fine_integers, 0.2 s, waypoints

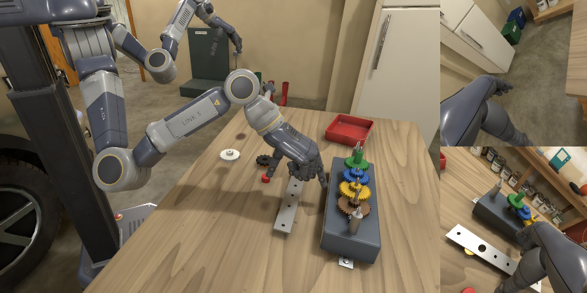R 460 -535 55, 3 -3 -100, 74 -67 4, 72, tips 15 -12 123, 15 106 124, 6 43 76, -10 40 66, -22 39 60. L 542 133 186, 0 0 -100, -100 0 0, 96, tips 15 12 123, 21 -106 124, 4 -106 125, -13 -107 122, -28 -104 102. Base. Camera 174 -912 429, 25 81 -53, 95 -32 -5
45984,-53496,5530,28401,12594,244,7151,1479,-1206,12299,1511,10573,12366,595,4316,7563,-1000,4047,6572,-2160,3902,5951,54161,13321,18644,22214,-22211,-57,9600,1508,1199,12309,2109,-10567,12423,401,-10620,12530,-1253,-10691,12154,-2813,-10437,10222,0,0,0

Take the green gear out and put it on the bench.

45953,-53541,6918,28395,12587,122,7128,1482,-1239,12329,1503,10568,12375,593,4306,7492,-1005,4039,6497,-2063,3902,5899,54171,13336,18645,22214,-22211,-35,9600,1508,1199,12309,2109,-10567,12423,401,-10620,12530,-1253,-10691,12154,-2813,-10437,10222,2,-21,2
